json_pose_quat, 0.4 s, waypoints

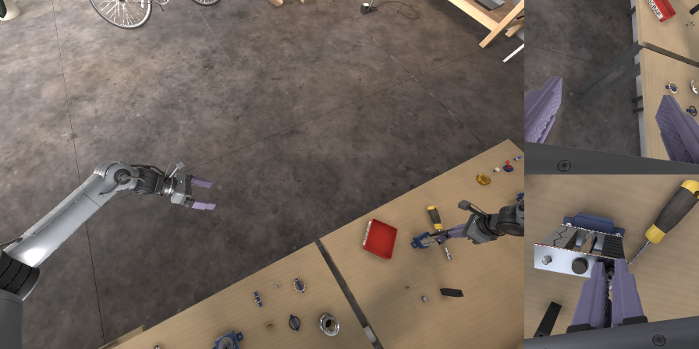R 312 -730 150, 0 0 -100, 72 -70 0, 9. L 462 170 260, -4 -80 -59, -89 -24 38, 94. Base. Camera 219 -3 971, 40 -2 -92, -4 -100 0
{"right": {"position": [0.312, -0.730, 0.150], "rotation": [0.001, -0.921, -0.390, 0.000], "gripper": 0.009}, "left": {"position": [0.462, 0.170, 0.260], "rotation": [0.392, 0.755, -0.476, 0.223], "gripper": 0.094}, "base": [0.000, 0.000, 0.000]}

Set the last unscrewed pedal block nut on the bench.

{"right": {"position": [0.313, -0.729, 0.150], "rotation": [0.001, -0.922, -0.387, -0.001], "gripper": 0.024}}
